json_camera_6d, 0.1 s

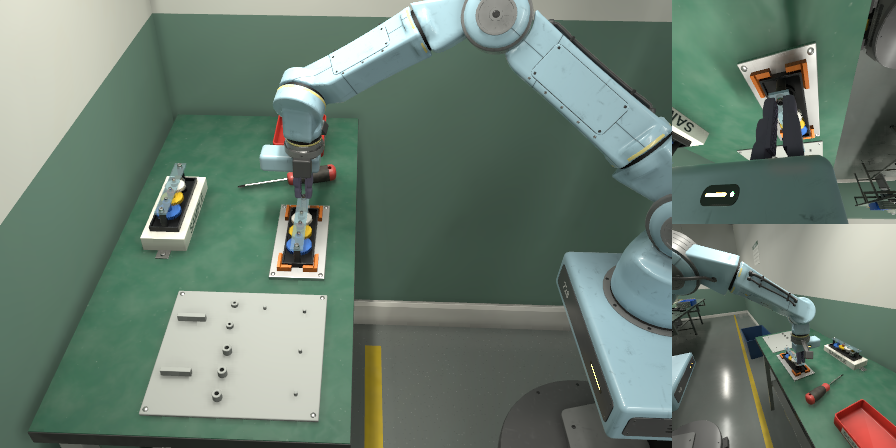R -57 -62 1125, -1 77 64, 100 5 -5, 7. Base. Camera 741, 0 -76 -65
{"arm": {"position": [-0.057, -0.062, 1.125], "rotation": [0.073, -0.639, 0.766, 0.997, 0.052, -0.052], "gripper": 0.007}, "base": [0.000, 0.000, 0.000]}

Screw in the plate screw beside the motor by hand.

{"arm": {"position": [-0.057, -0.059, 1.124], "rotation": [0.503, -0.554, 0.664, 0.865, 0.323, -0.385], "gripper": 0.000}, "base": [0.000, 0.000, 0.000]}
